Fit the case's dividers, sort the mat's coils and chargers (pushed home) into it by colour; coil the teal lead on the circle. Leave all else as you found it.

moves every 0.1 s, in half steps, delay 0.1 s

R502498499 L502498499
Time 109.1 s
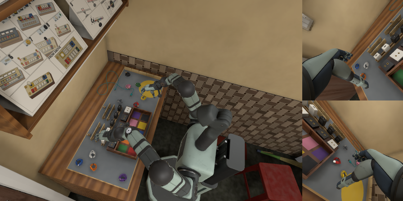C554 R522759451501600500405501531081t513490603i518589604m503590605r489590602e564670395 L462742351501600499595499469080t513510603i518411604m503411605r489410602e529671292

B501496502
B504484506
B509470512
B512458518
B514450521
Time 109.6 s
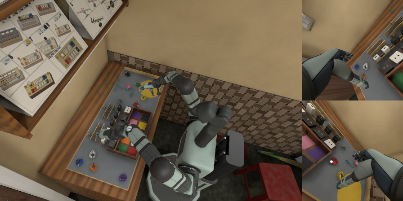C554 R520758457501600501404501528081t513490603i518589604m503590605r489590602e563670402 L462742355501600500596499472080t513510603i518411604m503411605r489410602e530671298

B515447521
B515451520
B512459517
B508471512
B504486506
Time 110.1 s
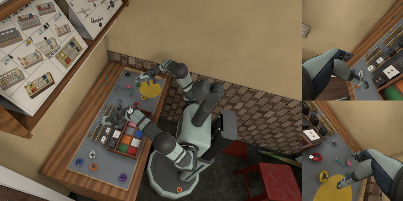C554 R511759479501600500402501521081t513490603i518589604m503590605r489590602e559670426 L461742374501600499598499479080t513510603i518411604m503411605r489410602e533671320

hold
hold
L502500495
R501502504
hold
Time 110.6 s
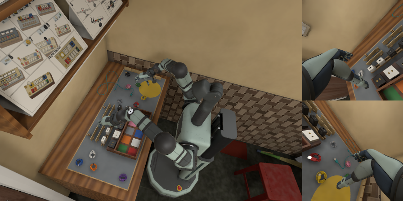C554 R511758479501600501402501521081t513490603i518589604m503590605r489590602e558669429 L462742373501600500598499479080t513510603i518411604m503411605r489410602e534671322

hold
hold
hold
hold
Rr500497501
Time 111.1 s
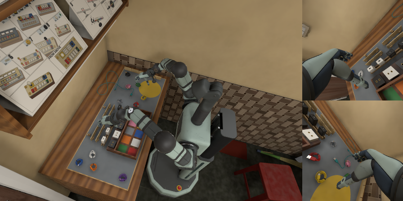C554 R511759479501600500402501521081t513490603i518589604m503590605r489590602e558670429 L461742374501600499598499479080t513510603i518411604m503411605r489410602e534671323

Ri501500500m501500500r500480499
Ri502500500r501451484
Rm502500500r502449462
Rr502467457
hold
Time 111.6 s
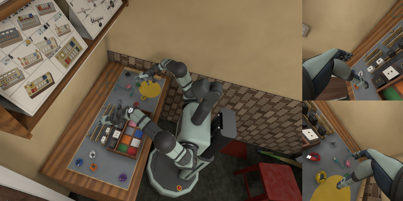C554 R511759480501600500402501521081t513490603i520589604m505590605r491537577e558670429 L461742374501600499598499479080t513510603i518411604m503411605r489410602e534671323

Rr500500487
Rr500501495
R503502507500506500500t500502501i500495501m500498500
R502508529500524500500t500506501i500491501m500494500
R503514552500542500500t500509501i500489501m500491500
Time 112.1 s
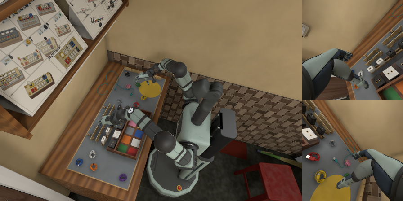C554 R511759481501600500403501525081t513490604i520586605m505589605r491534556e558670429 L461742374501600499598499479080t513510603i518411604m503411605r489410602e534671323

R503520570501554502500t500510501i500490500m500489500
R505522575501560502500t500510500i500490500m500489500
R505522575500564500500t500511500i500489500m500489500
R504522573500564500500t500511500i500489500m500489500
R504522573501564502500t500511500i500489500m500489500
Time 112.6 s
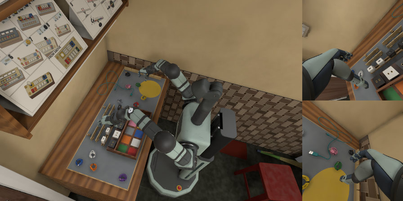C554 R511765501501600499430501572052t513506605i520569606m505572605r491534556e550675431 L461742374501600499598499479080t513510603i518411604m503411605r489410602e534671323

R504522573501564502500t500511500i500489500m500489500
R504522573500566500500t500510500i500492500m500489500
R504520573502566499500t500510500i500494500m500490500
R505522575503564501500t500506500i500496500m500495500
R505526575501562502500t500504500m500496500
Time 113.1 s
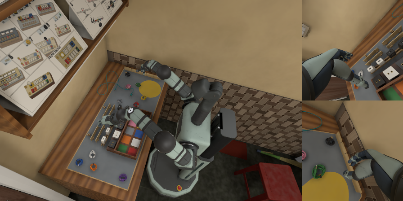C554 R512771521501600500485500599022t513521605i520555606m505556605r491534556e540686438 L461742374501600499598499479080t513510603i518411604m503411605r489410602e534671323

R507534574501558502500t500501499i500498499
R507542570500548500500t501510497i500494498m500494498r500500498
R508544555500530500500t500502500i500499500m500499500r500499500
R509538535503514501500t500504499i500498500m500498499r500499500
R506528517t499497501i500503501m500503501r500500501
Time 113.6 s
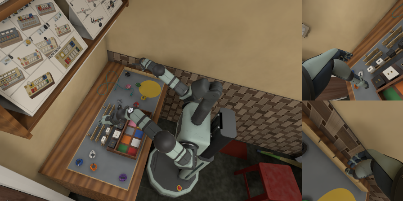C554 R513782540500600500527500596011t513528604i520551605m505551605r491534555e535700455 L461742375501600499598499479080t513510603i518411604m503411605r489410602e534671323

R505518507m500502501
R503510503500500500500
R503504501
hold
hold
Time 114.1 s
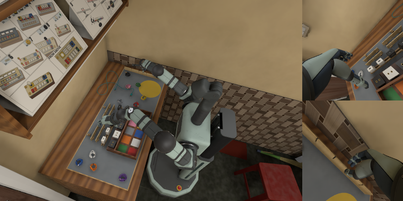C554 R514786542500600500528500596015t513525604i520553605m505553606r491534556e535704458 L461742375501600499598499479080t513510603i518411604m503411605r489410602e534671323

R501498497
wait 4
R503496497
R503494497
hold
hold
R505514502500502500500
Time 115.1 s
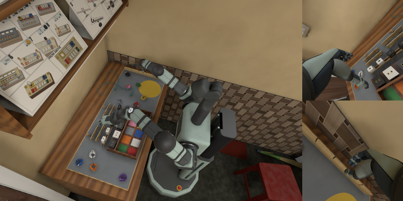C554 R514786542500600500528500596015t512525604i520553605m505553606r491534556e535704458 L461742374501600499598499479080t513510603i518411604m503411605r489410602e534671323

R507528508
R505536507e491534510
R503534501
R503520497
hold
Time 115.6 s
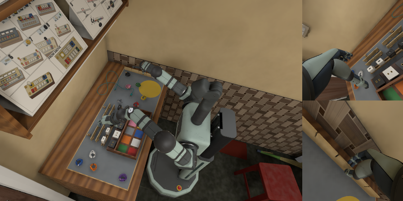C554 R515794543500600500529500596015t512525604i520553605m505553606r491534556e533709460 L461742375501600499598499479080t513510603i518411604m503411605r489410602e534671323

hold
hold
Rt500501500i500498500m500497499
Rt500504500i500495500m500494499
Ri500495500
Rt500504500i500494500m500495500
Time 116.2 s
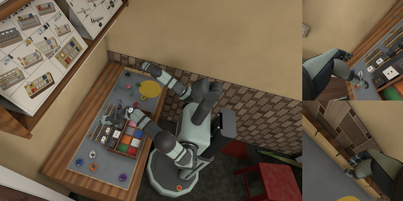C554 R515794543500600500529500596012t513526604i520551605m505551605r491534556e533710460 L461742375501600499598499479080t513510603i518411604m503411605r489410602e534671323

Rt500504500i500494500m500496500
Rt500504500i500494500m500496500
Rt500504500m500495500
Rt500501500i500498499m500499500
Rt501513495i498493497m499495497r500500499
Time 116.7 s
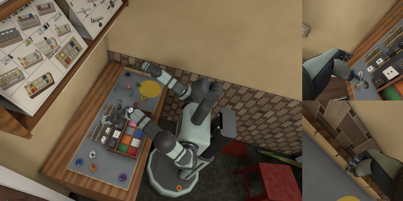C554 R515794543500600500529500596001t513531605i520544606m505544605r491534556e533710460 L461742375501600499598499479080t513510603i518411604m503411605r489410602e534671323

Rt503525488i497488494m499490493r500500497
Rt505531482i496484492m499486491
Rt504529483
Rt505529484m497485491r500500498
Ri496483492r500500498
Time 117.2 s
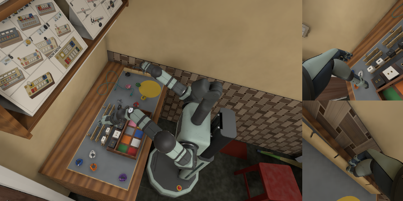C554 R515794543500600500529500596000t512534603i519543605m505544605r491534553e533710460 L461742375501600499598499479080t513510603i518411604m503411605r489410602e534671323

Rr500500498
hold
R501494497r500500498
R501472497
R502448499
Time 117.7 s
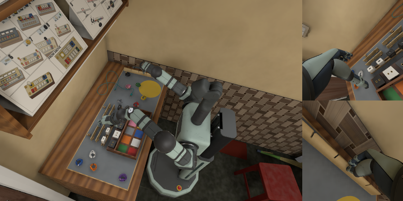C554 R515794543500600500529500596000t512534603i520543606m505544605r491534550e533710460 L461742375501600499598499479080t513510603i518411604m503411605r489410602e534671323

R501432497r500501498
R502428493
R499432475502494499500
R497444452502488499500
R494466423501478502500r500501499
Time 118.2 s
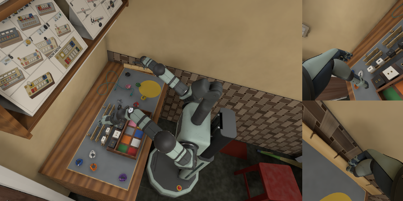C554 R515778541500600500527500596000t512534603i520543606m505544605r491535548e536699455 L462742375501600499598499479080t513510603i518411604m503411605r489410602e534671323

R493488402501472502500
R494496393502470499500e496474410
R494498393502470499500
R492500394501468502500e515472422
R493500396501468502500e531462441
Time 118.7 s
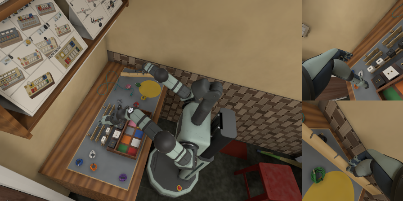C554 R513774516499600502502498600000t512534603i520543606m505544605r491536547e537689433 L461742374501600499598499479080t513510603i518411604m503411605r489410602e534671323

R495498395503468501500e543454454
R495498395502468499500e547454465
R493498396502466499500e548458475
R491498397501466502500e547462484
R493500396501466502500e546466491
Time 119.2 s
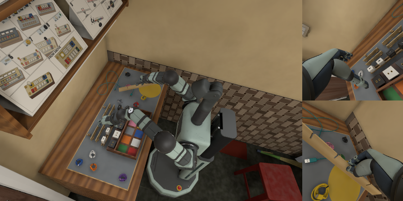C554 R510774487498600503471496596000t512534603i520543606m505544605r491536547e548677420 L462742374501600499598499479080t513510603i518411604m503411605r489410602e534671323

R495500395500466500500e542472497
R493500396500466500500e536476504
R493498396501468502500e528480511
R493500396503468501500e521486516
R493500396503466501500e513492517
